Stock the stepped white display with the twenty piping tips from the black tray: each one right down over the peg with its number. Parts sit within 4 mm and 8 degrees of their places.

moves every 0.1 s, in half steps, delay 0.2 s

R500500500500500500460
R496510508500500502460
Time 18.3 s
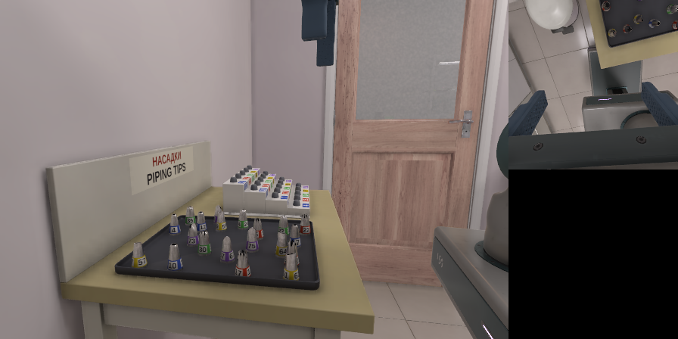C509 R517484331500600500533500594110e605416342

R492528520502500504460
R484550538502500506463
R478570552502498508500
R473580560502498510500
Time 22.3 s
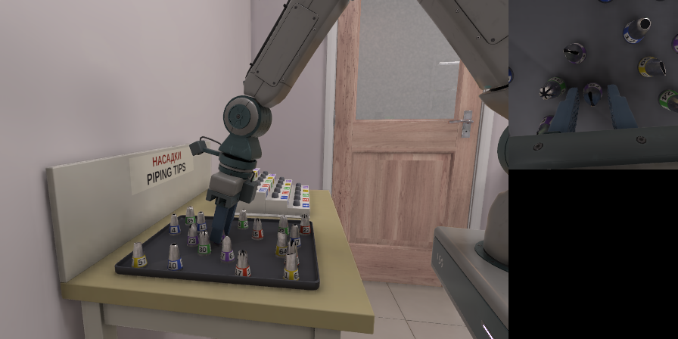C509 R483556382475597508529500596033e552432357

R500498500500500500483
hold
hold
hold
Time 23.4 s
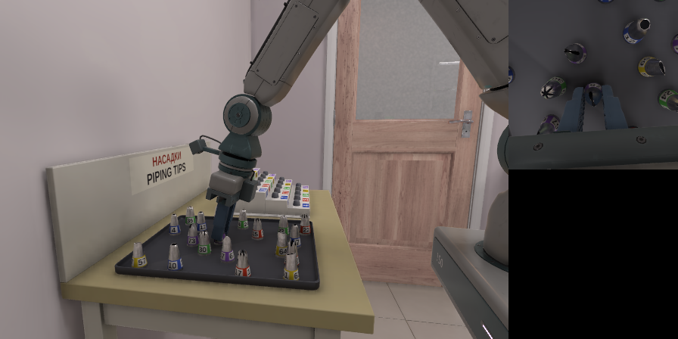C509 R483554382475597508529500596020e553431357

R509436584
R511448596500502500500
R511458602
R513464606500502500500
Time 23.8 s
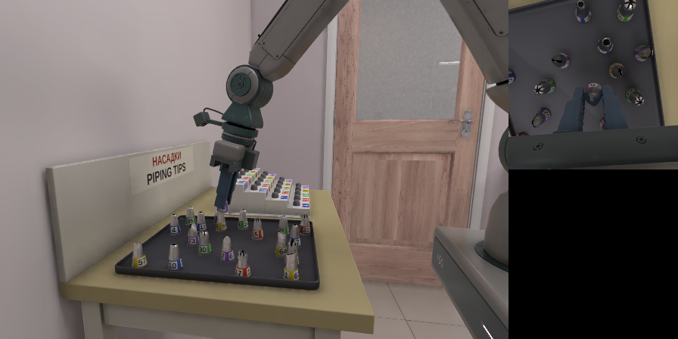C509 R484541392475597508529500596020e561427359

R513470608500502500500
R513474608
R513478608500502500500
R513480608
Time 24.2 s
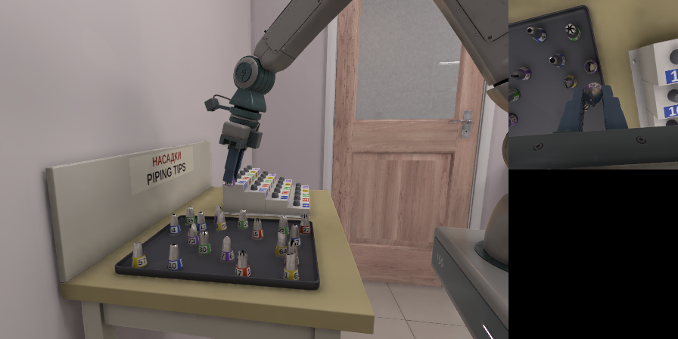C509 R487533413475597508530500595020e563428367

R513482610500504500500
R513484610
R513488610
R513492610
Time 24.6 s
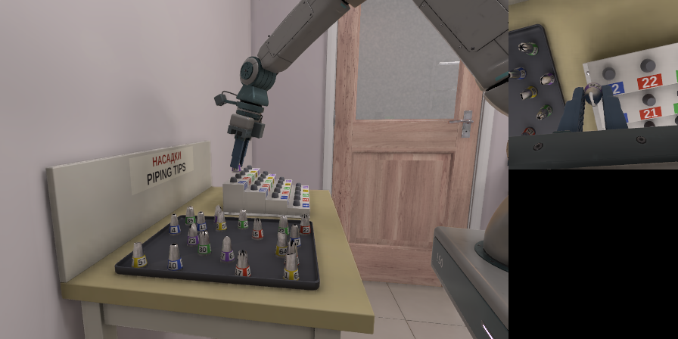C509 R490529435476597508532500595020e562432377

R513496610502502502500
R513498610
R513500612500504500500
R513504612
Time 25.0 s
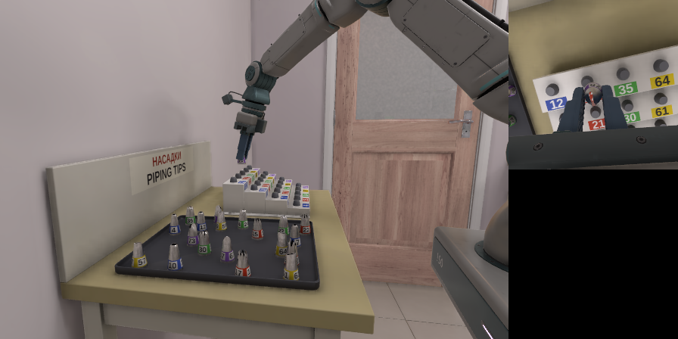C509 R493527458476597508533500594020e560440390

R513512610
R513516606502502502500
R509518588
R505516564
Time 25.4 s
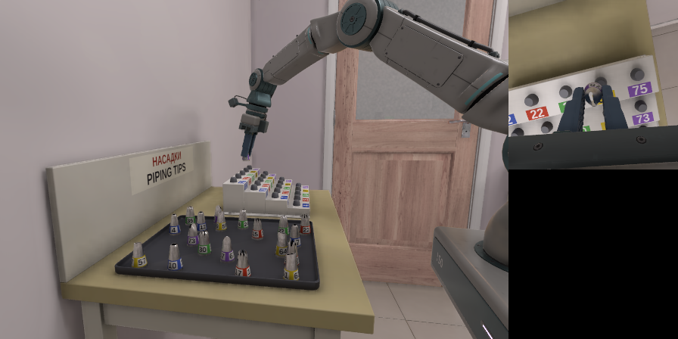C509 R495528480476597508534501594020e558454404

R502508532
hold
R500498500
hold
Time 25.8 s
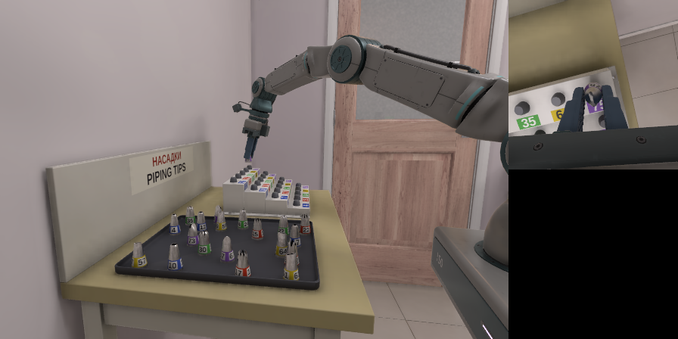C509 R497531494476597509535500594020e557468414

hold
R502504498
R504508498
R504512498
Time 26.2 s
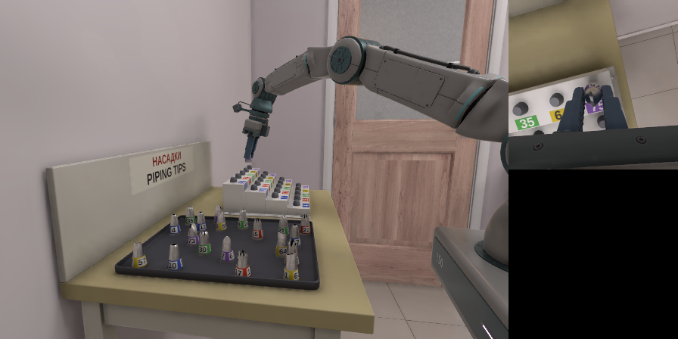C509 R497531494476597509535500594020e557468414

R504514498
R502516498
R500518500
R500520500
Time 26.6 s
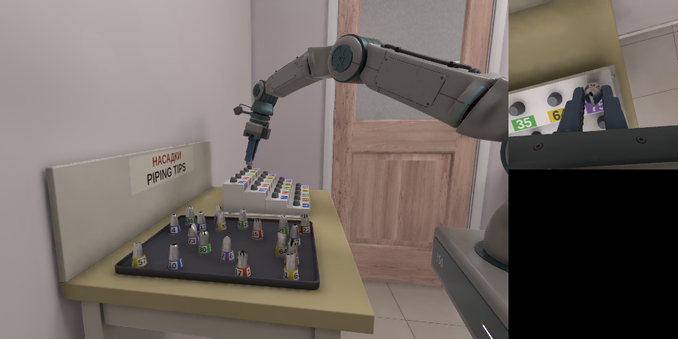C509 R498533494476597509535500594020e558467414

R500518500
R500510500
R500504500
hold
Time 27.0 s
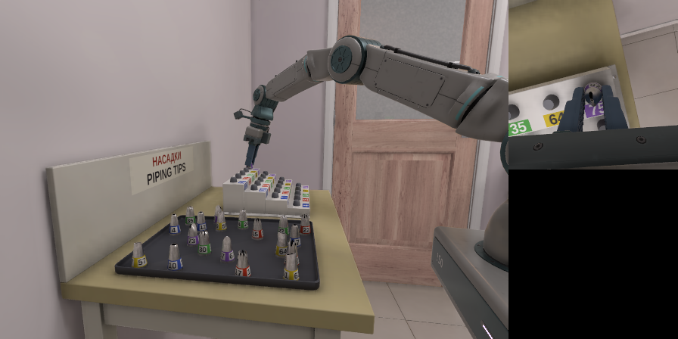C509 R498537494476597509535500594020e558468414

hold
R500502500500500500513
hold
hold
hold
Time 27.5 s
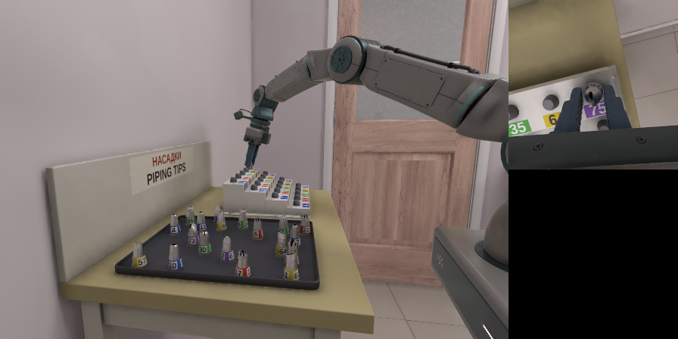C509 R498537494476597509535500594033e558468414

R500486500
R500462500
R498438490
R492426472
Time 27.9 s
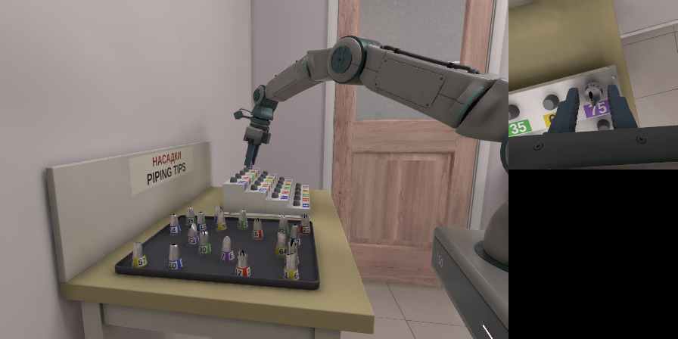C509 R498536494476597509535500594033e558468414

R484440442500498500500
R479472412500496500500
R475500392500496498500
R473512386500496498500
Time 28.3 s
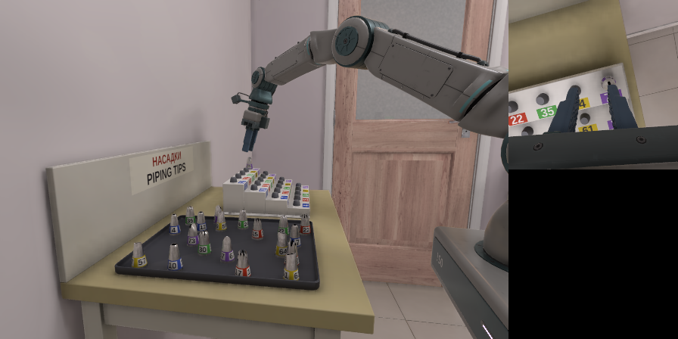C509 R496523486475596509534500594033e558460409

R473516386500494500500
R475518386498494500500e497450434
R475520388
R473520388500496498500
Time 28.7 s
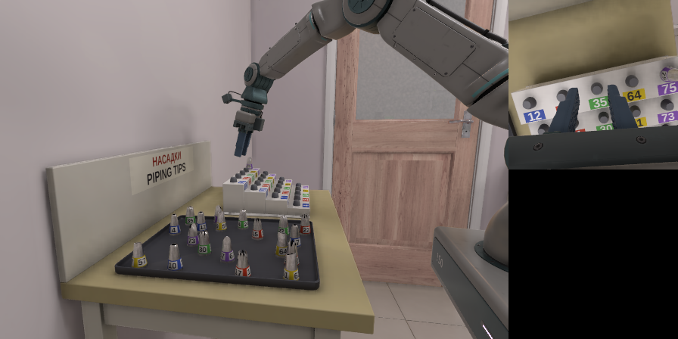C509 R490526463475596509531500595033e559445395

R473522388500494500500
R473520388500494500500
R473522388498496500500
R473524388498496500500
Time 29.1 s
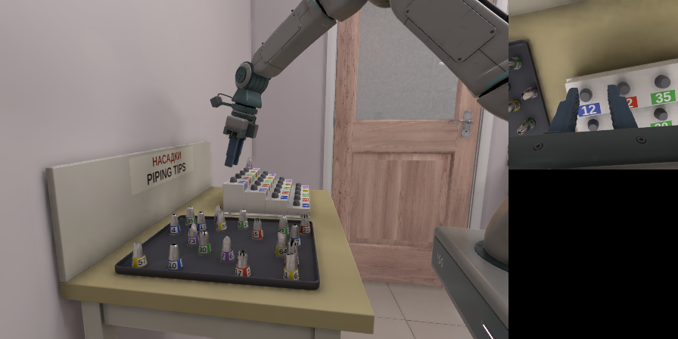C509 R485530440475596508528500596033e558437382

R475526388500494500500
R475526390
R475526390500496498500
R473526390500494498500
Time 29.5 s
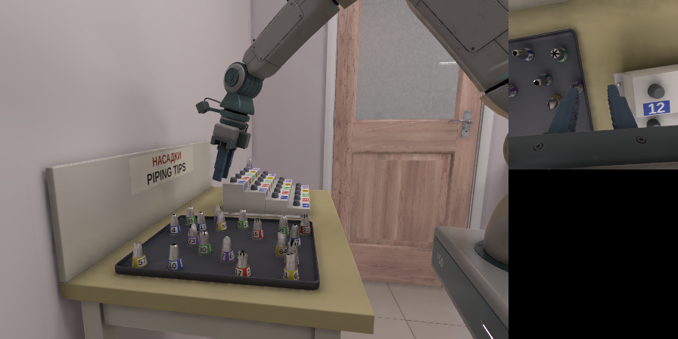C509 R479535417474596507524500597033e557433373

R473528390500494500500
R475530390
R479528404498496500500
R483526426498496500500
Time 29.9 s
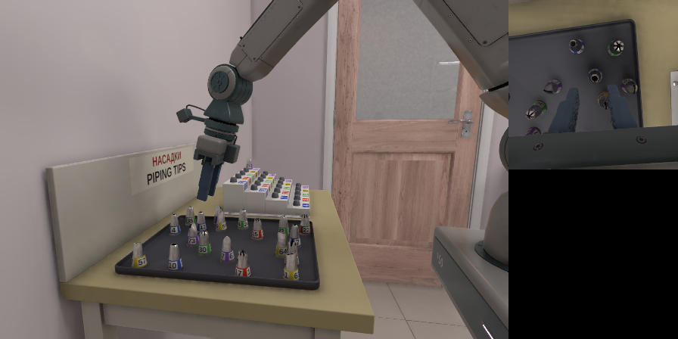C509 R474541395475597506521499598033e554432363

R488520454
R494510480500498500500
hold
hold
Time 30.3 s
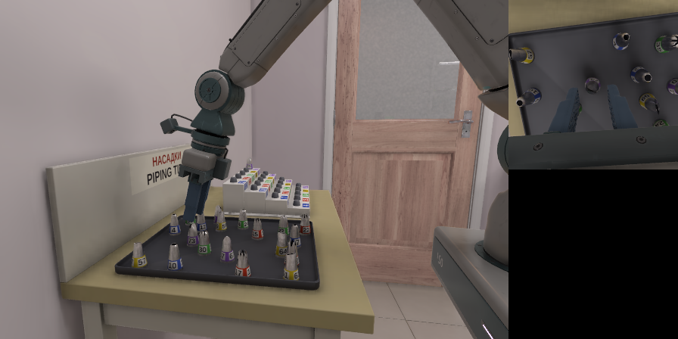C509 R471545381475597505519500598033e551433357

hold
hold
R500526500
R498550502
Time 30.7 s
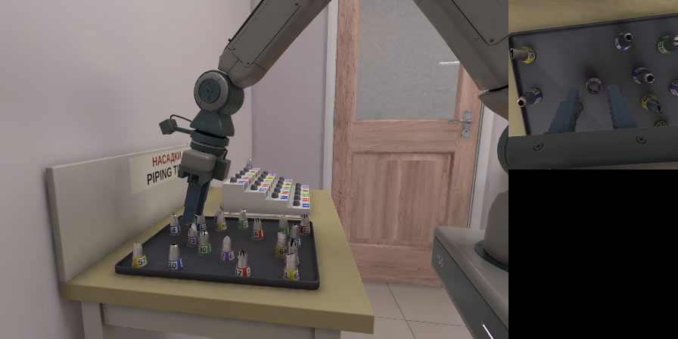C509 R471545381475597505519500598033e550433357

R498556502
R500540502
R502518500
hold
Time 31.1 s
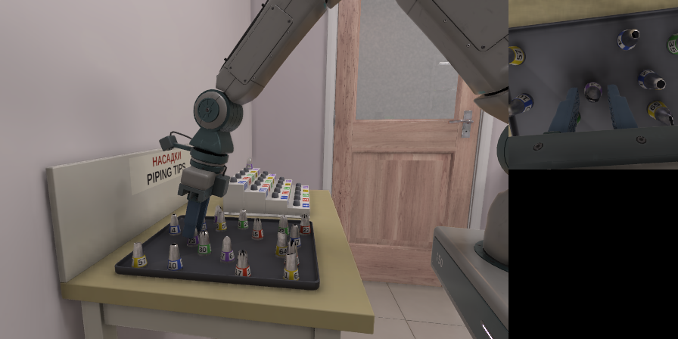C509 R470554381475597505519500598033e546436358

R500500498
hold
R500500500500500500483
hold
